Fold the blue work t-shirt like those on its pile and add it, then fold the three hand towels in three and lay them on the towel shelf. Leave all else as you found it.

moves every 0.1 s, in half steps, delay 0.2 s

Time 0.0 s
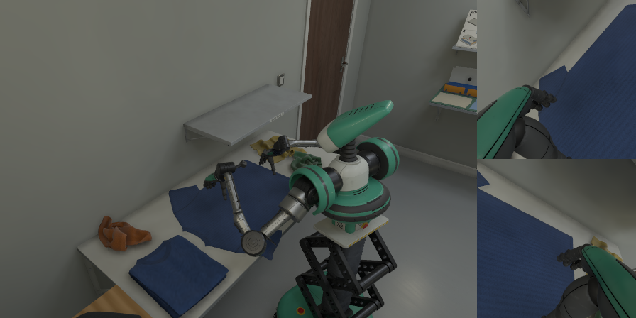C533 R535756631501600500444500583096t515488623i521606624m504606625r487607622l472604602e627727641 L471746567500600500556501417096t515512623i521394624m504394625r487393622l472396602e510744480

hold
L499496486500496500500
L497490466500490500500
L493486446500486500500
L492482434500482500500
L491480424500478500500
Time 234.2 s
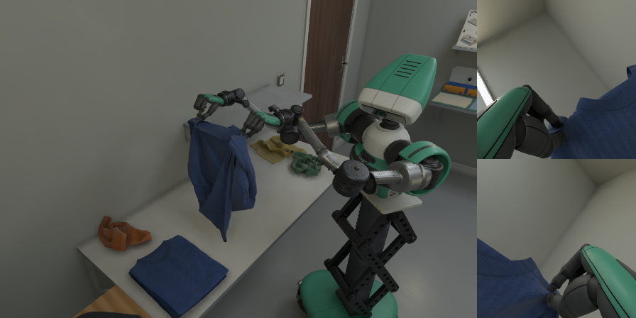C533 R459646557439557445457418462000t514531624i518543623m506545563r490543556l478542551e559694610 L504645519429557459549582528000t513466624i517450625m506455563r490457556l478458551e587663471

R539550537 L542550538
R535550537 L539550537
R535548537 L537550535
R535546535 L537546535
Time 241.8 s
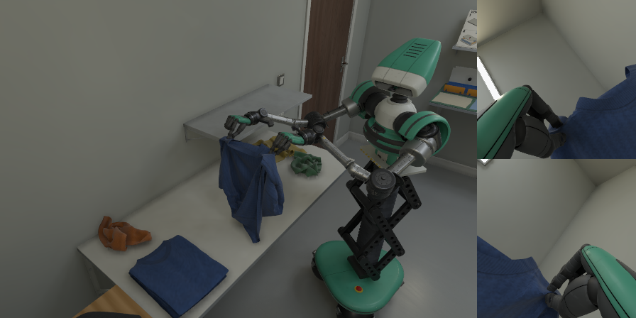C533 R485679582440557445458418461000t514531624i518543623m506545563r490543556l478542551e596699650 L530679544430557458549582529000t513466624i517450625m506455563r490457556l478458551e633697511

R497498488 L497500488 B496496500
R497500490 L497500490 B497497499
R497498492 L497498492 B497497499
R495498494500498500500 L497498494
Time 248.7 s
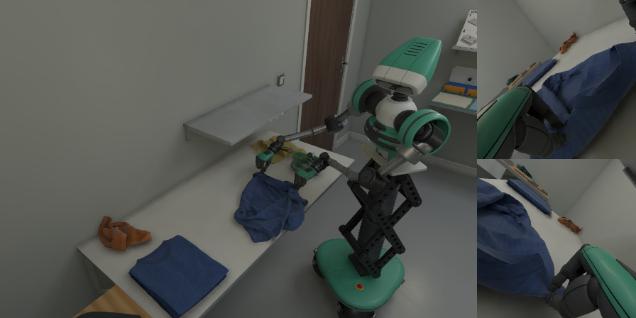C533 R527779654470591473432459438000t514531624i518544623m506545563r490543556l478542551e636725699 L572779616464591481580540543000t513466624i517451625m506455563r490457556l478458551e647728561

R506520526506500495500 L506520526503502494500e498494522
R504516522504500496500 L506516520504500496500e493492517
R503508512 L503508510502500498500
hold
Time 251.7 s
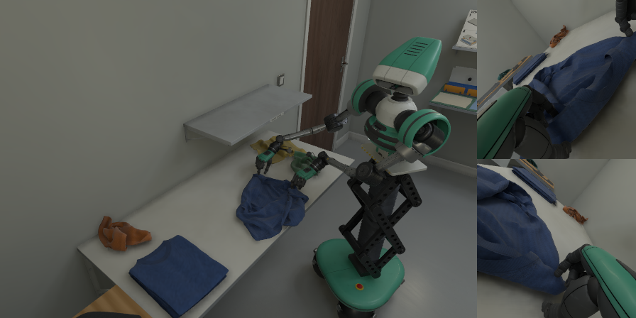C533 R529785662475594477430466437025t515519624i515575625m506543574r490540566l478539560e635724700 L574785625470594484583534544025t515481624i515426625m506457574r490460566l479461560e646726569

R500498500 L500498500
hold
hold
hold
hold
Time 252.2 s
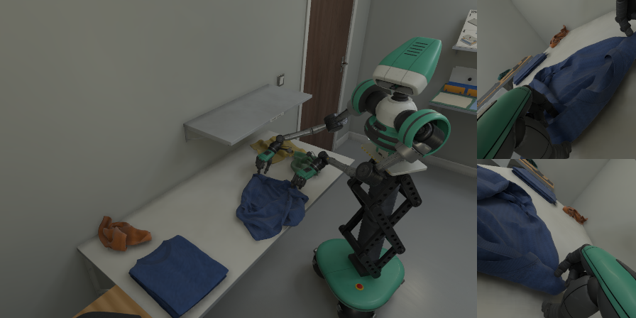C533 R529785663475594477430466437025t515519624i515575625m506543574r490540566l478539560e636724700 L574785625470594484583534544025t515481624i515426625m506457574r490460566l479461560e646726569

hold
R506484499 L504482498
R514466497 L508464495502502498500
R516454497 L509452493502504496500
R517452492 L509448491502504496500
R517454490 L509448491502506496500e487496465
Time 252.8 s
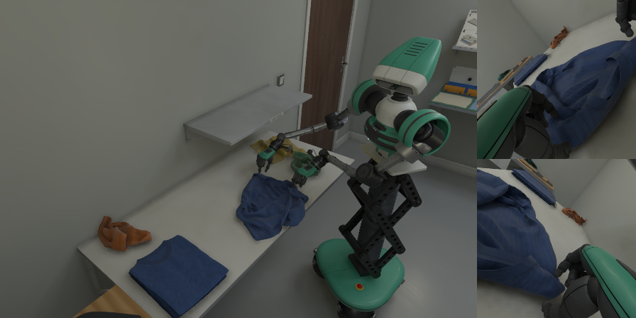C533 R531780662475594477430466437025t515519624i515575625m506543574r490540566l478539560e637723703 L575780624471594485584533544025t515481624i515426625m506457574r490460566l479461560e646726567

R517458486502500500500 L507448487501506494500e485494463
R515464485502502498500 L502448478501508492500e480488456
R510468481502502496500 L495448466503510492500e479484446
R510470477504502496500 L486448453503512492500e482482435
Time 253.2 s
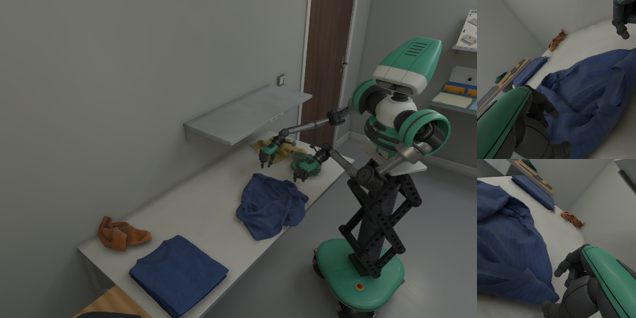C533 R534770660475594478430467437025t515519624i515575625m506543574r490540566l478539560e641719711 L577768621474596488587529540025t515481624i515426625m506457574r490460566l479461560e642725557

R508470473 L477448440503512490500e488482431
R505474469504502498500 L465450427503512490500e491478424
R503476468504502496500 L459452419503514490500
R499476466504502496500 L452454412503514490500
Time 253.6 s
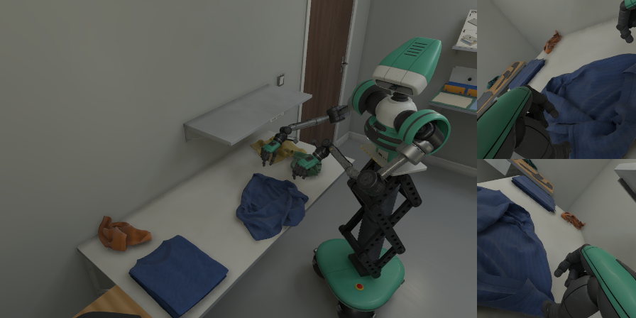C533 R536765655477595480429469437025t515519624i515575625m506543574r490540566l478539560e641717712 L574758612479597492591523533025t515481624i515426625m506457574r490460566l479461560e640722547

R497476466504502496500 L446456408503514490500
R495476466 L442462409505514490500
R493476466502502496500 L440464415505514490500
R489474467504502496500 L443468421503514490500e496462454
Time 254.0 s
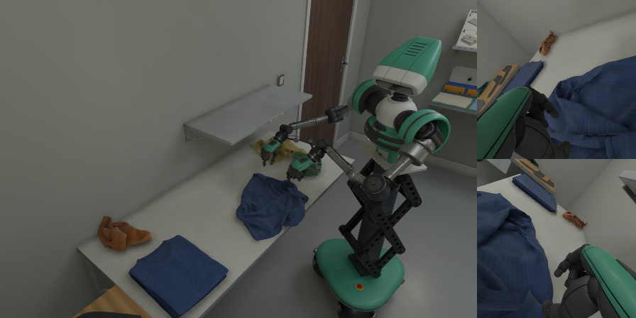C533 R536760648480596483427473437025t515519624i515575625m506543574r490540566l478539560e637717710 L562748591487599496596514523025t515481624i515426625m506457574r490460566l479461560e640715527

R487472467504504496500 L443472429501514492500e493462463
R485472467504504496500 L444474435501514494500
R483472465503506494500 L445478441501516494500
R479472466503506494500 L443480443499516494500
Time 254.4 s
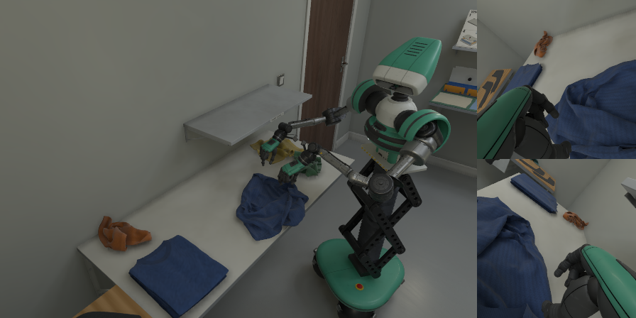C533 R534755641482597485425477438025t515519624i515575625m506543574r490540566l478539560e633718707 L552743578492600499599508514025t515481624i515426625m506457574r490460566l479461560e639709521

R479472466504506496500 L443482447500516496500
R479476466504504496500 L445484451502514496500
R477476466504504496500 L448486454502512498500
R479478468504504498500 L452490460500512498500
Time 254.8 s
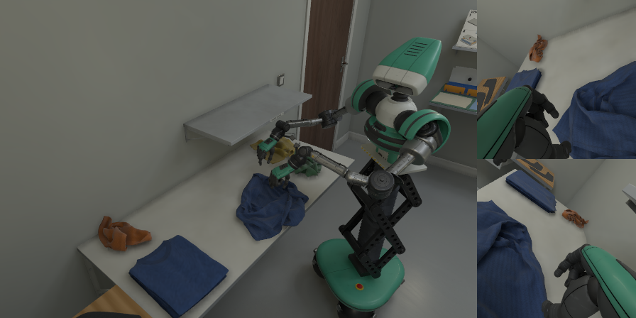C533 R530750634486598489422482441025t515519624i515575625m506543574r490540566l478539560e627718701 L540739566497600500600503503025t515481624i515426625m506457574r490460566l479461560e636703518

R479480472504504498500 L455492464500512498500
R482484478502502498500 L461494469500510498500
R484486481502502498500 L468494477500506498500
R493490489 L481496488
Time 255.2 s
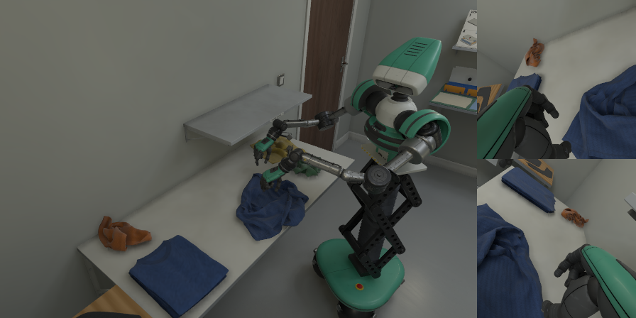C533 R525745628488599492420485442025t515519624i515575625m506543574r490540566l478539560e620718694 L530737558499600500600501494025t515481624i515426625m506457574r490460566l479461560e632699520

R498496496
hold
L502500500
hold
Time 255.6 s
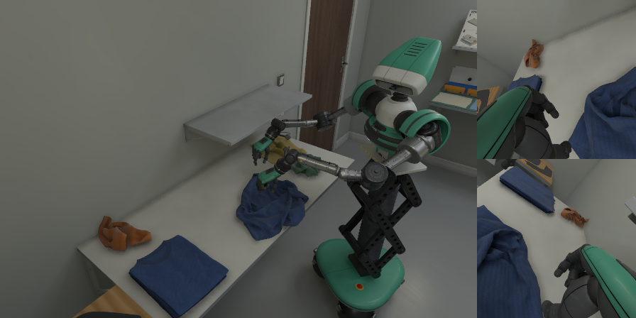C533 R524744626489599492419486443025t515519624i515575625m506543574r490540566l478539560e617717691 L526737556500600500600500492025t515481624i515426625m506457574r490460566l479461560e630696523

B501504496
B502511489
B505519481
B507527474
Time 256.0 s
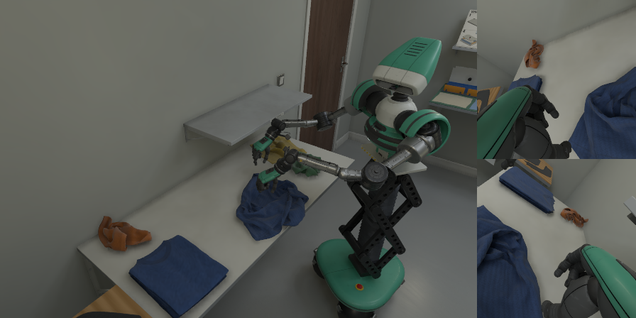C533 R524744627488599492419486443025t515519624i515575625m506543574r490540566l478539560e617717690 L526737556500600500600500491025t515481624i515426625m506457574r490460566l479461560e630697523

B509535466
R499500494 B510542459
B513548452
B515554447
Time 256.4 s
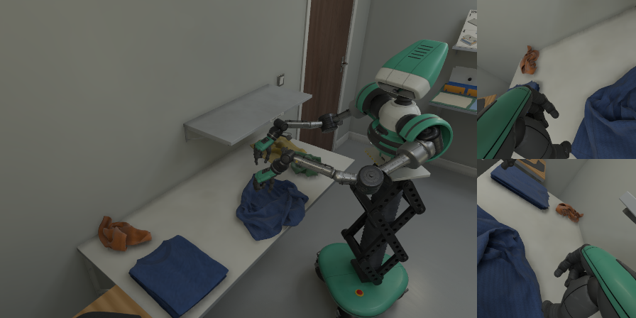C533 R526744627488599493415486450025t515519624i515575625m506543574r490540566l478539560e623717684 L522737557500600500599500483025t515481624i515426625m506457574r490460566l479461560e623697516

B516559441
B517563437
B519566434
B520569432
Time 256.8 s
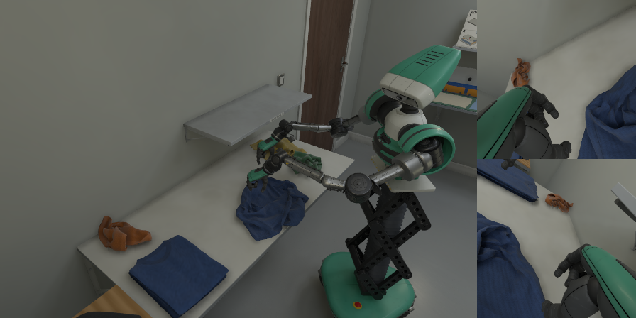C533 R529744628487599495408486464025t515519624i515575625m506543574r490540566l478539560e634717669 L514737559500600500595500468025t515481624i515426625m506457574r490460566l479461560e608697503

B521571430
B521571429
B521571429
B520570430
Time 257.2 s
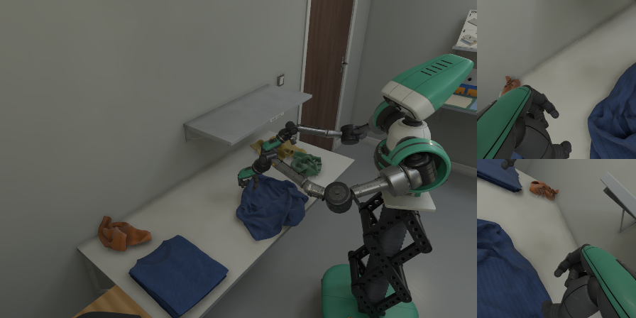C533 R533744628486599498402486483025t515519624i515575625m506543574r490540566l478539560e644717648 L505736563500600500586500450025t515481624i515426625m506457574r490460566l479461560e586697490

L500500502500502500500 B519568432
B518564436
B517561440
B515556444
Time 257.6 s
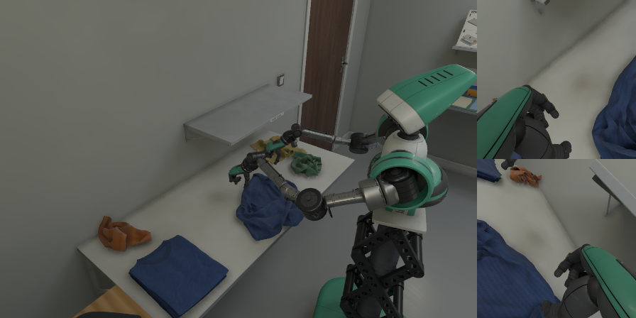C533 R537744627486599501401486503025t515519624i515575625m506543574r490540566l478539560e650717625 L496737569500600500574500433025t515481624i515426625m506457574r490460566l479461560e561697481

B514551449
B512545455
B510538462
B507531470
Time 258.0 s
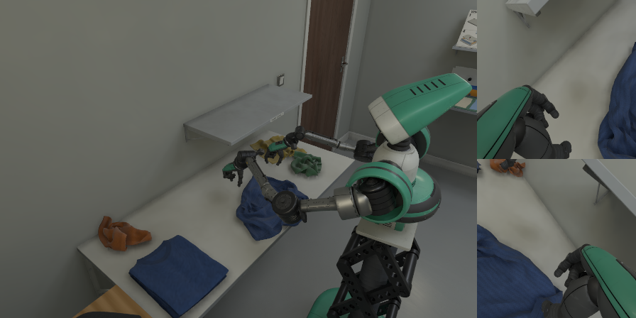C533 R540744626486599503403486519025t515519624i515575625m506543574r490540566l478539560e651717605 L490737575500600500562500422025t515481624i515426625m506457574r490460566l479461560e540697478

B505523478
B503515485
B502507492
hold
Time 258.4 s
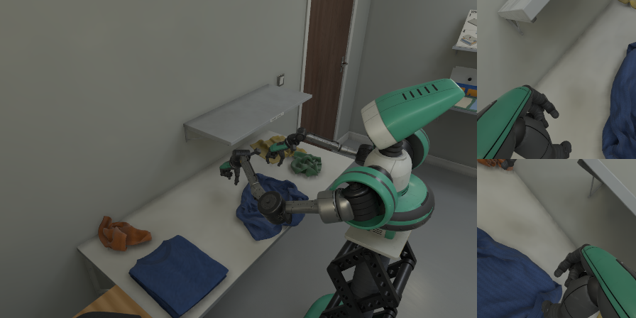C533 R541744625487599504405486527025t515519624i515575625m506543574r490540566l478539560e650717594 L488737578500600500556500417025t515481624i515426625m506457574r490460566l479461560e528697478

hold
hold
hold
hold
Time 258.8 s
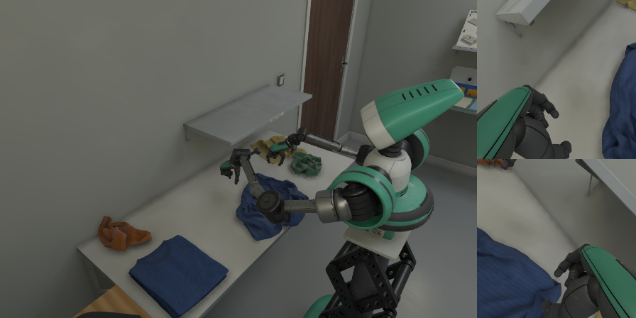C533 R542744626487599504405486527025t515519624i515575625m506543574r490540566l478539560e650717592 L488737580500600500555500417025t515481624i515426625m506457574r490460566l479461560e526697478

R507504491t500498500i500502500 L509508487500496500500t500503500i500498500
R517510484500498498500 L522516476500492500500
R526514478500496496500 L533524465500488500500t500502500
R530516473500496496500 L538526458500486500500
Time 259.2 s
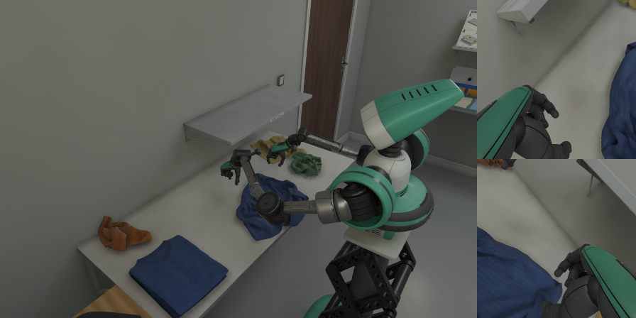C533 R542745624487599504405486527027t515518624i515576625m506543574r490540566l478539560e651717592 L489738578500600500557500418026t515482624i515425625m506457574r490460566l479461560e526697477

R533520469497496494500 L544532452500484500500
R535524465497496494500 L548536448500482500500
R539526462497496494500 L551540443500480498500
R541526462499496494500 L553542443498480498500
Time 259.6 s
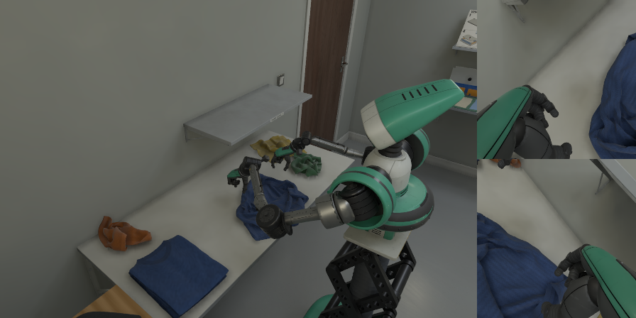C533 R549749619490599503404490525028t515517624i515577625m506543574r490540566l478539560e657718592 L497744569500600501565501424028t515483624i515424625m506457574r490460566l479461560e526703467

R541524462499496494500 L553542441498480500500
R541526462497494494500 L553542441498480500500e510520451
R539526462497494492500 L551540443500480500500
R537524465497496492500 L549538445500482498500
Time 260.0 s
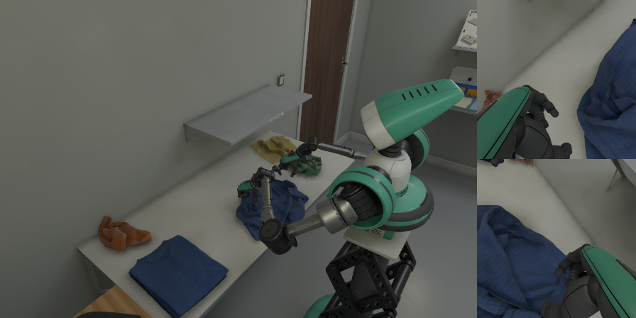C533 R557754611494600502403493522028t515517624i515577625m506543574r490540566l478539560e665720590 L508753557500600500576501435028t515483624i515424625m506457574r490460566l479461560e528710456

R533522467497496494500 L546536450498484498500
R532520471498496496500 L540532456498484500500
R526516476500496496500 L533526463498486500500
R520512480 L528520471500490500500
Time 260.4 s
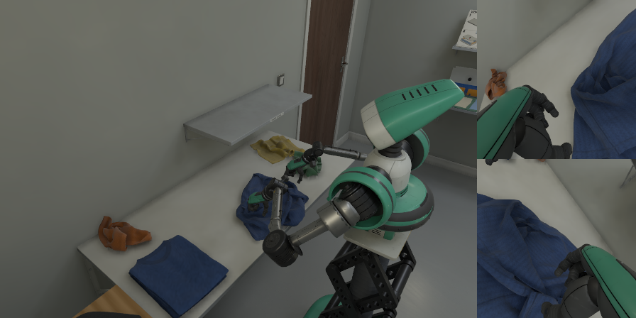C533 R565759603498600501402498519028t515517624i515577625m506543574r490540566l478539560e673719588 L518760546500600500583500445028t515483624i515424625m506457574r490460566l479461560e531714447

R511506487500498498500 L515512483
R504502496
hold
hold
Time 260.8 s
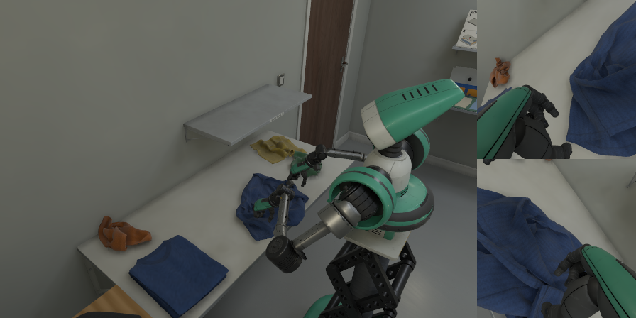C533 R569761600500600501401500517028t515517624i515577625m506543574r490540566l478539560e677719588 L522764540500600501587501450028t515483624i515424625m506457574r490460566l479461560e533717442

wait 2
R500500500
hold
R500500502
hold
